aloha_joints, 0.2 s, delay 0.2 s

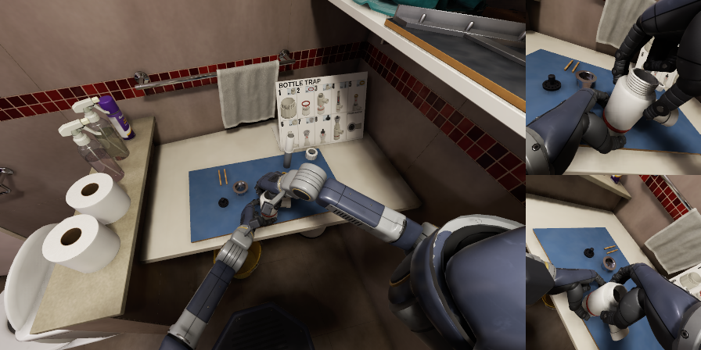R joints 63 44 -98 110 30 -64 21, 450 -126 926, 1 -2 -100, 89 45 0, 52, tips 15 13 124, 23 79 125, 6 80 126, -10 43 56, -22 42 51. L joints 79 -4 -117 76 -22 -14 89, 451 -128 839, 21 -81 -55, -97 -25 0, 52, tips 15 -13 124, 24 -79 125, 7 -81 125, -10 -43 56, -22 -41 51. Torso joints 666. Base. Head -14 52. Camera 105 -20 1520, 60 -15 -79, -24 -97 0
[1.382, -0.066, -2.037, 1.319, -0.387, -0.243, 1.554, 0.54, 0.015, -0.013, 0.124, 0.024, -0.079, 0.125, 0.007, -0.081, 0.125, -0.010, -0.043, 0.056, -0.022, -0.041, 0.051, 1.104, 0.774, -1.710, 1.918, 0.529, -1.119, 0.366, 0.54, 0.015, 0.013, 0.124, 0.023, 0.079, 0.125, 0.006, 0.080, 0.126, -0.010, 0.043, 0.056, -0.022, 0.042, 0.051, 0.666, 0.000, 0.000, 0.000, -0.246, 0.908]

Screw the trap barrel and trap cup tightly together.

[1.384, -0.068, -2.038, 1.322, -0.385, -0.247, 1.550, 0.39, 0.020, -0.050, 0.115, 0.022, -0.061, 0.122, 0.006, -0.061, 0.120, -0.010, -0.043, 0.056, -0.021, -0.041, 0.052, 0.703, 0.526, -1.456, 1.868, -0.084, -1.685, 1.146, 0.38, 0.019, 0.050, 0.114, 0.021, 0.060, 0.122, 0.006, 0.061, 0.120, -0.010, 0.042, 0.056, -0.021, 0.041, 0.051, 0.665, 0.000, 0.000, 0.000, -0.243, 0.908]
